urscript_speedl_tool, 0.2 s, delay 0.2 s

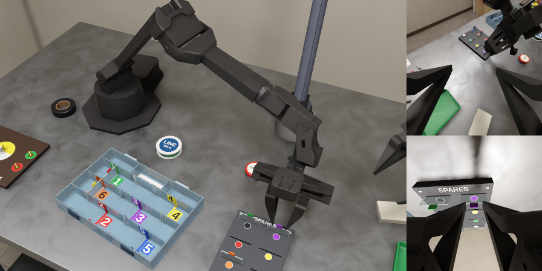R 143 677 442, -20 89 -41, 90 0 -43, 25. L 320 554 436, -73 64 -23, -30 0 95, 66. Camera 728, -1 70 71, 100 1 0

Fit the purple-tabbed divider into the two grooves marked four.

speedl(in_tool([0.000, 0.000, 0.000, -0.01, -0.02, 0.00]), a=5) # right
rq_move(229) # right
speedl(in_tool([0.001, 0.000, -0.001, 0.00, 0.00, 0.00]), a=5) # left
rq_move(0) # left
